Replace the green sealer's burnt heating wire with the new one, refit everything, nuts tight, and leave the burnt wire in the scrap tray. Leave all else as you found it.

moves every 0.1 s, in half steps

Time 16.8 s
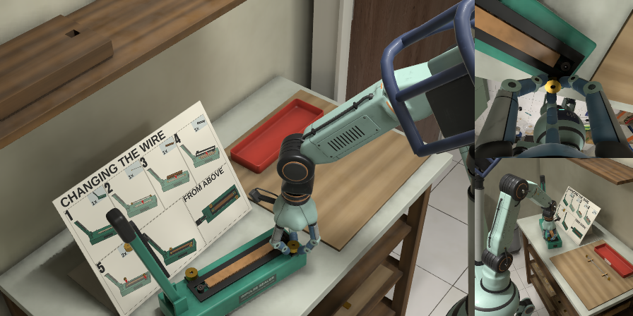C541 R519779494499600500581501558021t500481646i513511646m482505646e587663481

R500498500500470500500m522497490
R500498500500470500500i488482490
R500498500502480499500
hold
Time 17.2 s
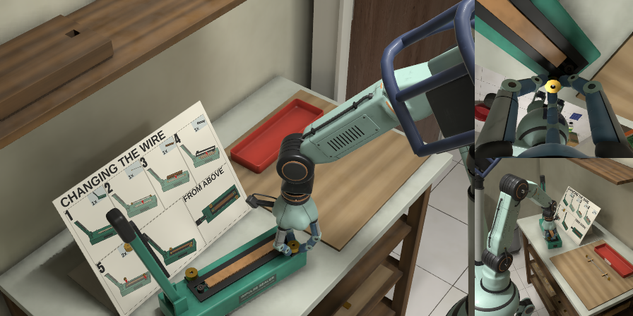C541 R519779494499600500567500574020t500481646i514510646m483507646e586663481

hold
R500500500498472501500t500514494i487484490m520497491
R500500500500440500500t500512494i489484491m518498492
R500498500500414500500t500511495i490485492m517499493
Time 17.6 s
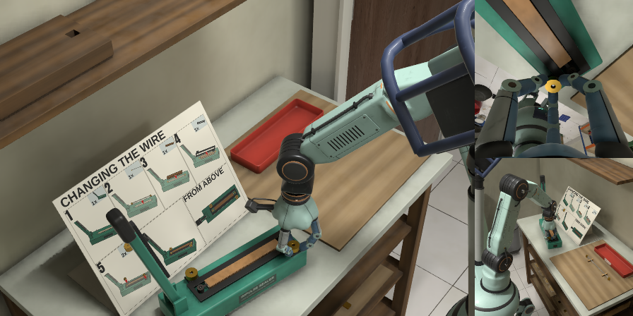C541 R519779494499600500549500587020t500481646i516509646m484508646e587663481

R500498500500398500500i490486492m515499494
R498500501501392502500t500507497i493492495m509500497
R498500501501390502500i490492495m508498497
R500498500500390500500i491493495m507498497
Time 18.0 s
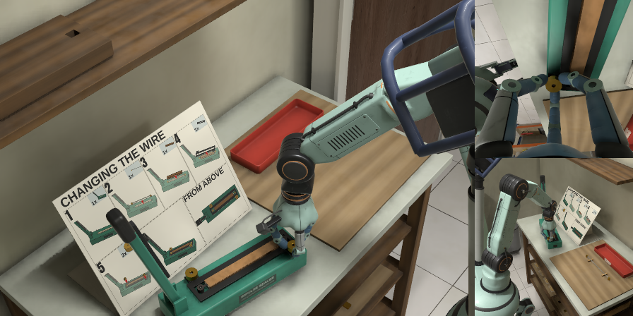C541 R519779494499600500472500596021t500481646i518507647m486510646e587663481

R500500500500390500500t500508497i489492495m508497497
R500500500500390500500i488491494m509496496
R500500500502390499500t500509496i488491493
R500500500503392501500
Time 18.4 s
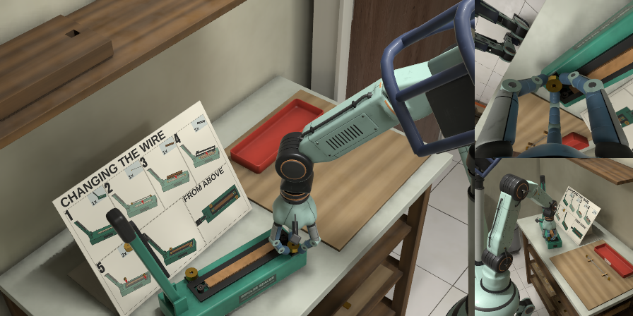C541 R519779494500600499410500544021t500481646i518508647m486510646e586664481

R502500499501390502500i488492494m509495496
R502500499500388500500t500508497
R500500500502390499500
R501500502502390499500
